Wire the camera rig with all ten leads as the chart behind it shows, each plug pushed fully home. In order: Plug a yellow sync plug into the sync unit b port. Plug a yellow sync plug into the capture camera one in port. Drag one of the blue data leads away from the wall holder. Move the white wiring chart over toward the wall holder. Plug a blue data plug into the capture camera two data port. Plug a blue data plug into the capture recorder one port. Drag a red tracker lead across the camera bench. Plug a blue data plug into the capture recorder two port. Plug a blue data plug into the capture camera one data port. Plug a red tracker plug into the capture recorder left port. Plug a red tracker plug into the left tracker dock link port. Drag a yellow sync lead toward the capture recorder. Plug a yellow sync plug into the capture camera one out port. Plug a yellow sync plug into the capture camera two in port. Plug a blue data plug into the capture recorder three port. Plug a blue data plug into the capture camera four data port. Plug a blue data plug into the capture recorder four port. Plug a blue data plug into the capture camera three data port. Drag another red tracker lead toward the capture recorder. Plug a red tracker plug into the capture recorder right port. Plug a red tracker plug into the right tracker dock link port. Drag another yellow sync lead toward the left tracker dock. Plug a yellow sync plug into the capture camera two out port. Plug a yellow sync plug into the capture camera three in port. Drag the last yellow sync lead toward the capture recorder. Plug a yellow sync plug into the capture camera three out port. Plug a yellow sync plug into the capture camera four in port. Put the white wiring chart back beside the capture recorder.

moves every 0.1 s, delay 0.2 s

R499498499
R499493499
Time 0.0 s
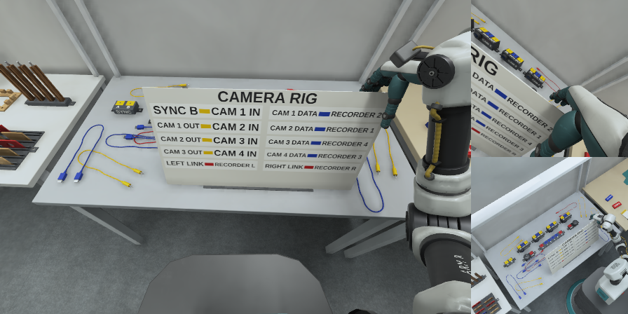C555 R582581345500600500500500600096t515488623i521606624m504606625r487607622l472604602e594598277 E499551

R500490499501500500500
hold
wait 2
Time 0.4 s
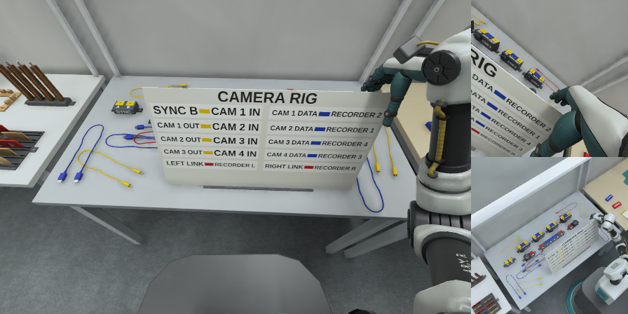C555 R582579345500600501500499600096t515488623i521606624m504606625r487607622l472604602e595597277 E499551

hold
R498498499
R498497498
R497497498
hold
R498498499
hold
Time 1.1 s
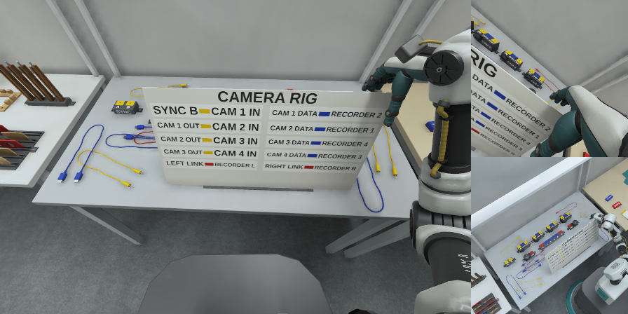C555 R582579344500600501500499600096t515488623i521606624m504606625r487607622l472604602e595597277 E499551

hold
R508491500501501500500
R519486501502504498500
R535484499507512494500
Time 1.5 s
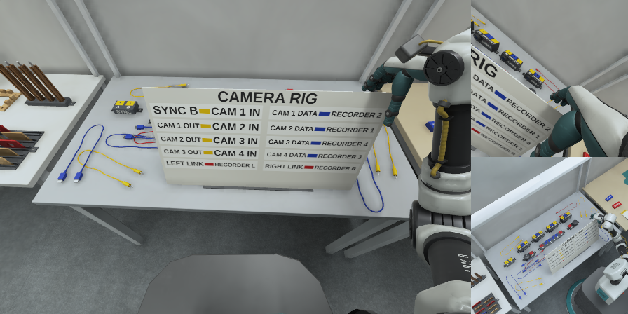C555 R582579344500600501500499600096t515488623i521606624m504606625r487607622l472604602e595597277 E499551

R544491496511521490500
R548504491515530487500
R544518487516535487500
R537535481514537490500
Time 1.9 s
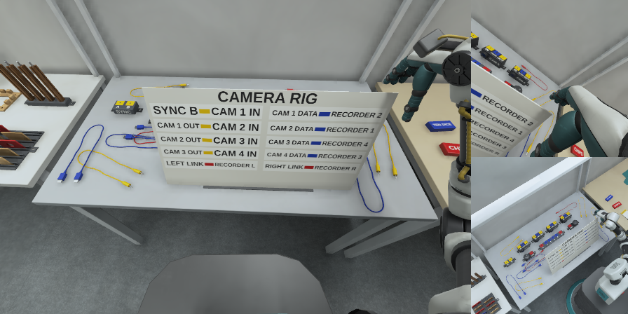C555 R597575344510599510519489598096t515488623i521606624m504606625r487607622l472604602e608591265 E499551

R530546475513538495500
R522550467514538497500
R518549460515537496500
R514544454518535493500
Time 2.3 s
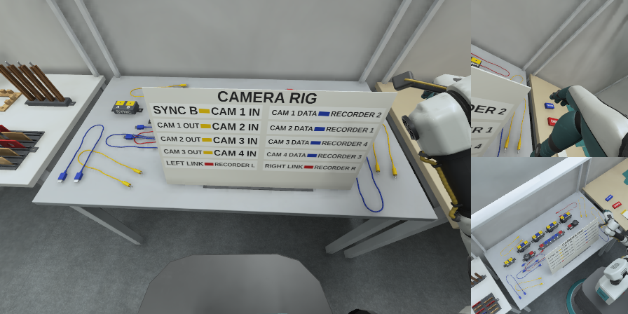C555 R610586338526595518555470578096t515488623i521606624m504606625r487607622l472604602e609596251 E499551

R512538450520532490500
R508535445521527488500
R505535441520523488500
R499534438518517491500
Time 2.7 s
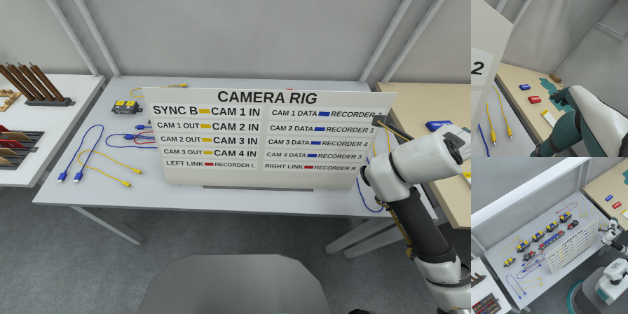C555 R618604320546585525579448532096t515488623i521606624m504606625r487607622l472604602e596613228 E499551

R494531437516512494500
R489524439513507499500
R487518444511504502500
R487510456509502505500
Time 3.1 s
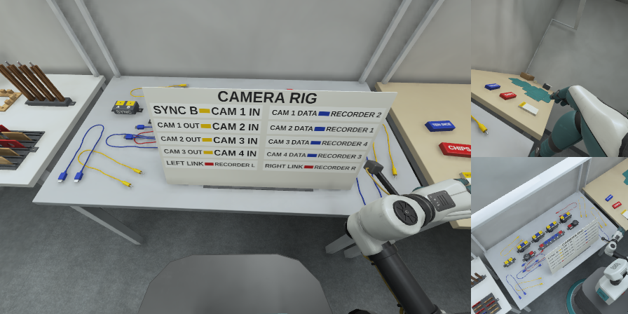C555 R618616297561572533576435501096t515488623i521606624m504606625r487607622l472604602e590610202 E499551

R489505468506501505500
R493501483503501504500
R496500494
hold
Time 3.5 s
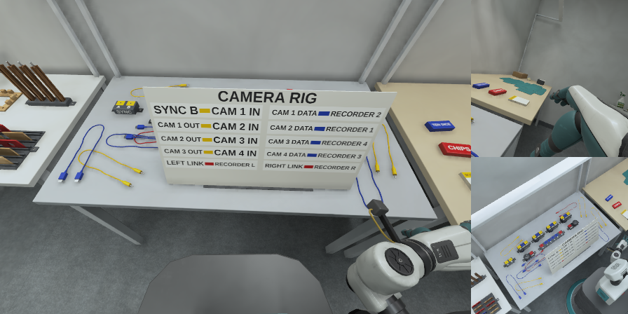C555 R614620281559571540579439493096t515488623i521606624m504606625r487607622l472604602e590600188 E499551

hold
R499499501
hold
hold
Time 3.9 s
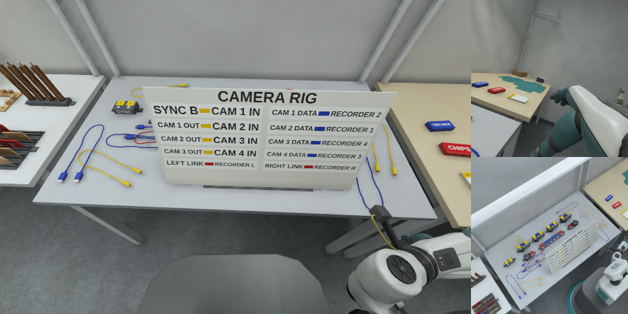C555 R613620280558571539579440492096t515488623i521606624m504606625r487607622l472604602e589601188 E499551

Rm500499500
Ri498500500m500485500r500492501l500499501
Ri496500500m500453485r500462496l502480507
Ri495500500m501446465r502438471l505448498
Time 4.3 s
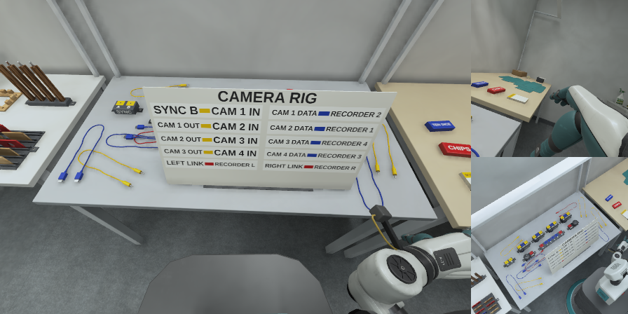C555 R614620280558571539579440492096t515488623i521606624m504602625r488605622l472604602e590600188 E499551

Rm502461454r502449450l507439471
Ri498500500m502484466r503476452l505461452
Rl502488465
Rl500501484
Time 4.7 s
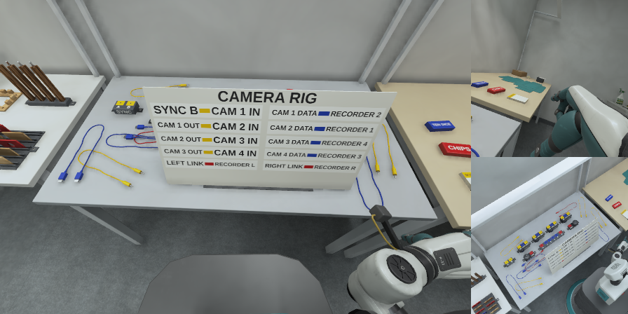C555 R614620280558571539579440492072t515488623i516604624m506545579r490540575l479538577e590600188 E499551

Rr500500498l500501496
Rm500500499l500501497 B500501500
B501505501
B502512503
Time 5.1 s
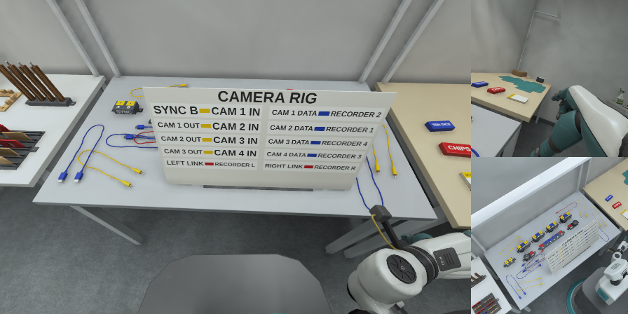C555 R614620280558571539579440492072t515488623i515606624m506544575r490540566l478539561e589600188 E499551

B504519505
B505525506
B506530507
B507536509
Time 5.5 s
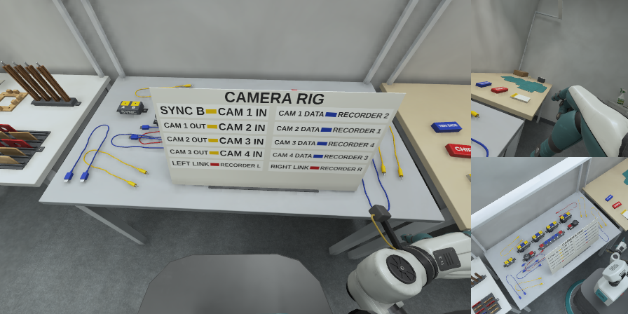C555 R613620280558571539579440492072t515488623i515606624m506544574r490540566l478539560e588601188 E499551

B508542511
B509547512
B510553513
B510556514
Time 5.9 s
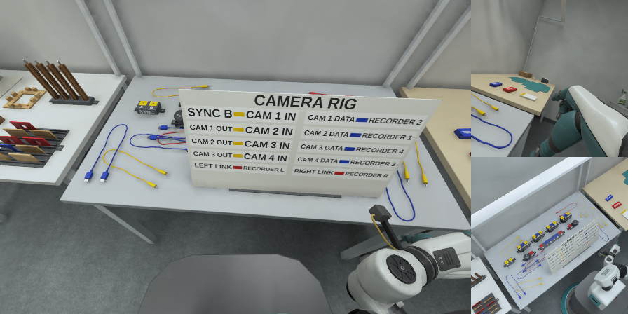C555 R613620280558571539580440492072t515488623i515606624m506544574r490540566l478539560e588601188 E499551

B511561515
B512564516
B513568516
B513571517
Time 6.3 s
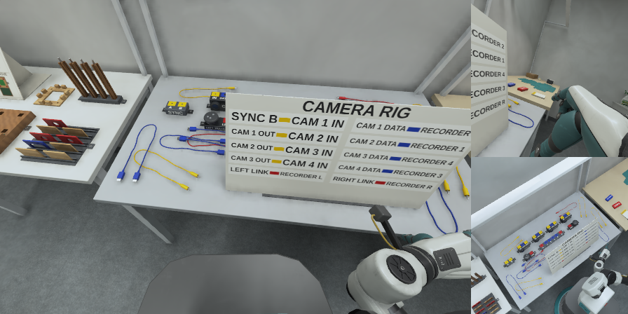C555 R613620280558571539579440492072t515488623i515606624m506544574r490540566l478539560e589601188 E499551

B513573518
B513574519
B514575519
B514575518
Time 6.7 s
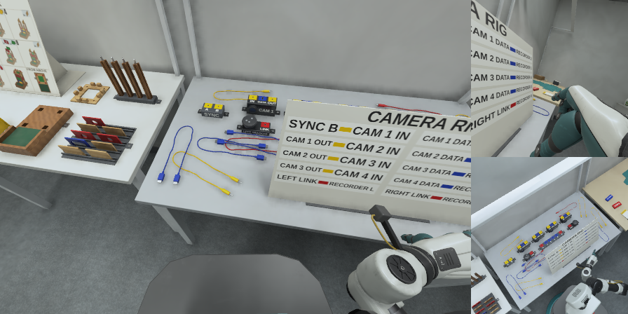C555 R613620280558571539579440492072t515488623i515606624m506544574r490540566l478539560e589601188 E499551

B514576518
B514576519
B514575519
B513573518
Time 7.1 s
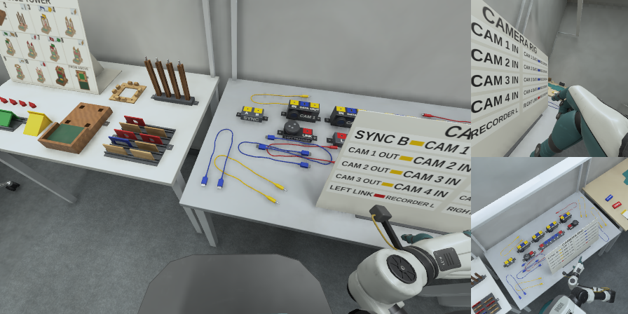C555 R613620280558571539579440492072t515488623i515606624m506544574r490540566l478539560e589601188 E499551

B513571517
B512568517
B512566517
B511563516
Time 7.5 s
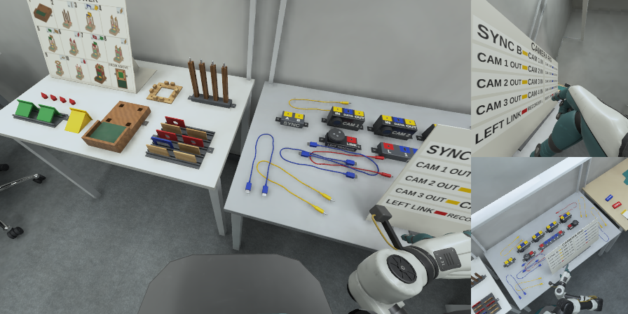C555 R614620280558571539579440492072t515488623i515606624m506544574r490540566l478539560e590600188 E499551

B511559515
B510554513
B510550512
B509545511
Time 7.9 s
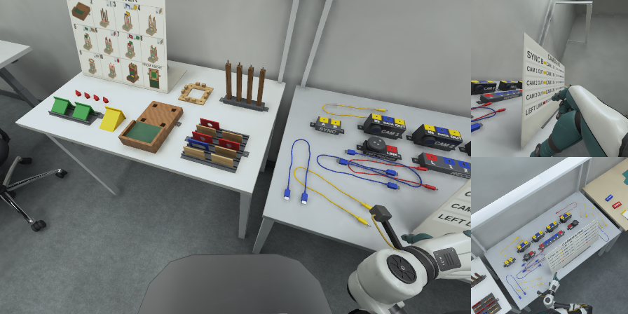C555 R614620280558571539579440492072t515488623i515606624m506544574r490540566l478539560e591600188 E499551

B507538510
B506534508
B505528507
B504522505
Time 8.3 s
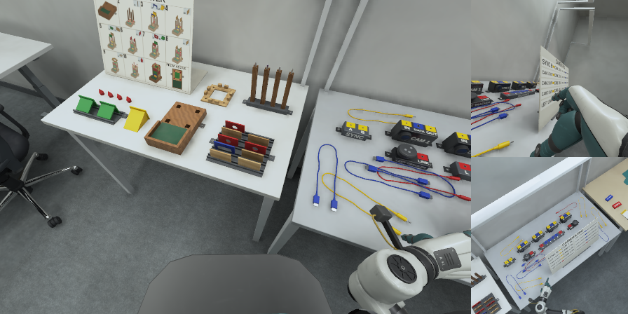C555 R614620280558571539579440492072t515488623i515606624m506544574r490540566l478539560e591600188 E499551

B503514504
B502509502
hold
hold
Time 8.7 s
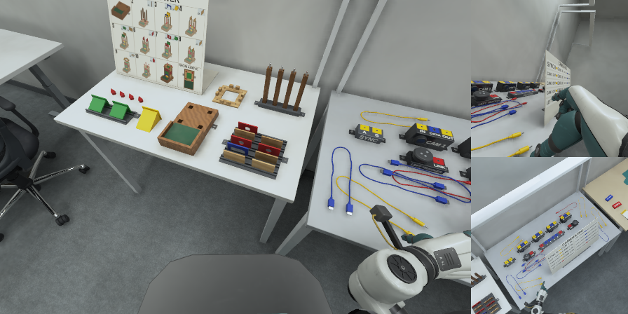C555 R614620280558571539579440492072t515488623i515606624m506544574r490540566l478539560e591600188 E499551

hold
hold
hold
hold
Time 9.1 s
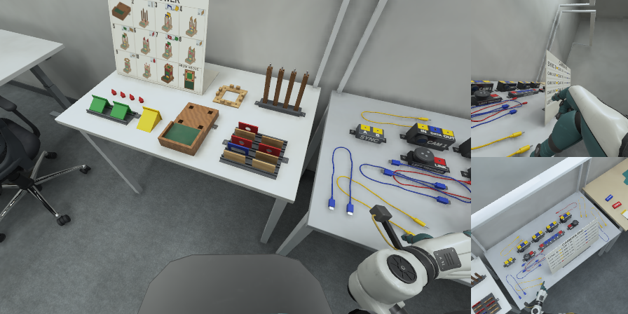C555 R614620280558571539579440492072t515488623i515606624m506544574r490540566l478539560e589600188 E499551

hold
hold
R504504506495500497500t500503501i500497501
R510509512489500494500t500512502i500489502
R515514519481499493500t500511501i500489501
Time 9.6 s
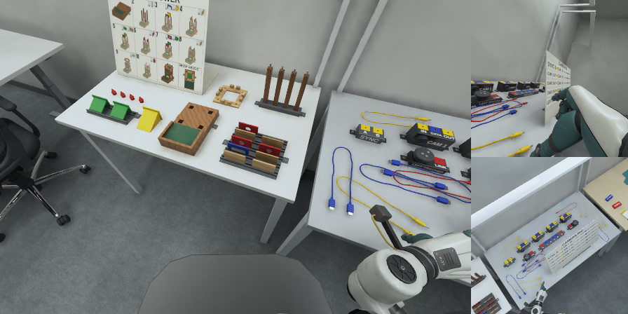C555 R614620280558571539579440492072t515488623i515605624m506544574r490540566l478539560e590601188 E499551

R517516522475498495500t500512500i500487500
R517515524470495500500t500509500i500489500
R515513524467493505500t500511500i500488500
R513512524465491508500t500512500i500488500
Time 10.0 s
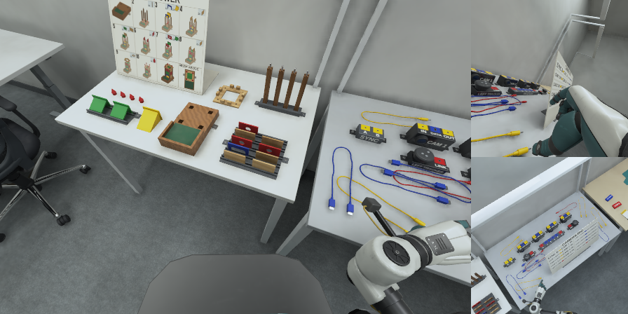C555 R620626286563575521575435510050t515502625i515590625m506544574r490540566l478539560e592606198 E499551

R513512524464491508500t500510500i500488500
R513512523466489509500t500510500i500488500
R513511522467488510500t500509500i500493500
R512510519469487511500t500509500i500495500
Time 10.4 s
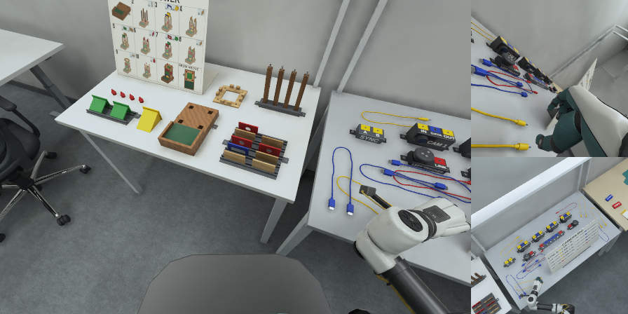C555 R625631293555583494578452541031t515514625i515576625m506544574r490540566l478539560e599605208 E499551

R510509517473488511500t500504499i500493499
R507506513479490509500t502522493i503474491m500500498r500501498l501500498
R505504510485492507500t500508498i500493498m499500500r500500499l501500500
R502502505492495504500t502522493i503484493m500500498r500500498l500500498
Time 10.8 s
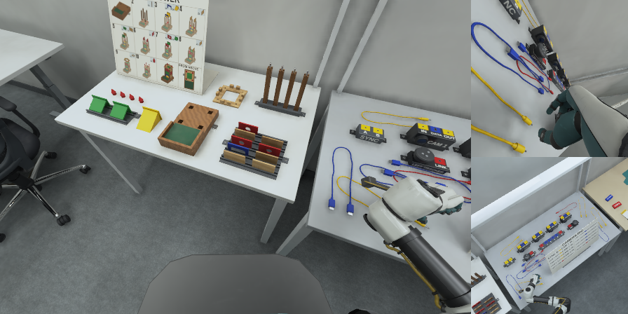C555 R630636299546583468573486566016t515524625i515567625m506543574r490540566l478539560e606601219 E499551

R501500502497498502500t499491504i498514505m500500501r500500501l500500501
R499499500t499489504
Rt499488503i498513504
hold
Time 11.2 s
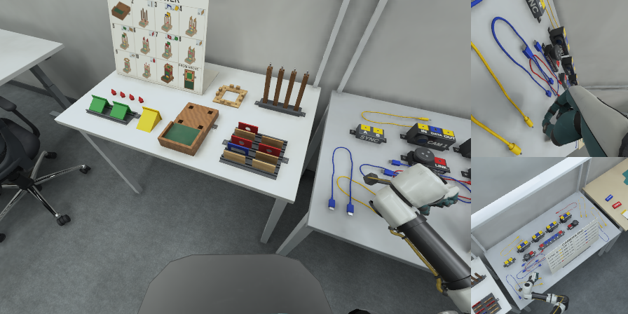C555 R632637301542581459569500573000t516535623i516558624m506544573r490540565l479539559e608601223 E499551

hold
R500504500496500495500
R501510498492501491500
R501516497490501489500
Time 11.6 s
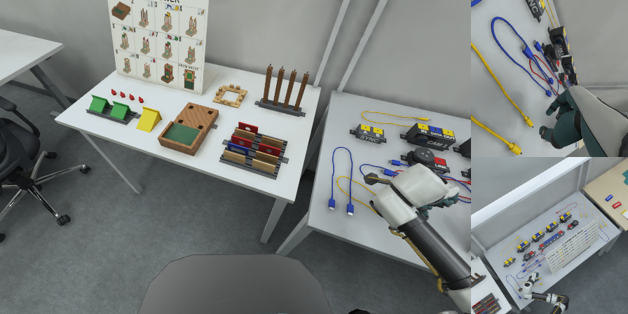C555 R631637301542581459569500572012t515528624i515566626m506544574r490540566l479539560e607601224 E499551

R501515497489501488500
R501515497489501488500
R501515498490501489500
R500516498493500493500
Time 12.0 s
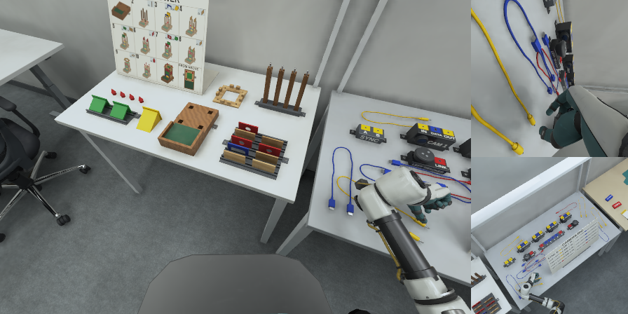C555 R633643300553568449570500572013t515527624i515566626m506544574r490540566l479539560e589619228 E499551

R500515499
R499510499
hold
hold
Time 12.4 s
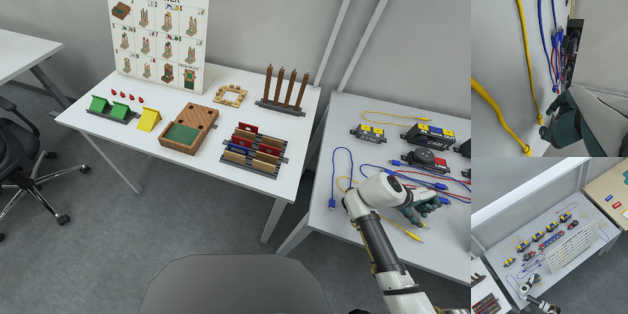C555 R634649299557559443570501571013t515527624i515566626m506544574r490540566l479539560e583622230 E499551

hold
hold
hold
R500499500
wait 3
R499498500500500499500
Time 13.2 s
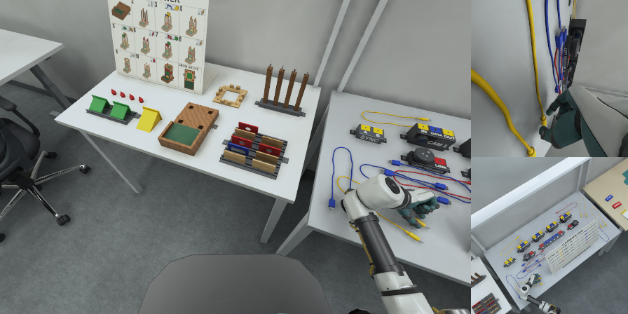C555 R634649299557559443570500571013t515527624i515566626m506544574r490540566l479539560e583622230 E499551

R499500500
R499501500
R500502500
R500502500
R499502500
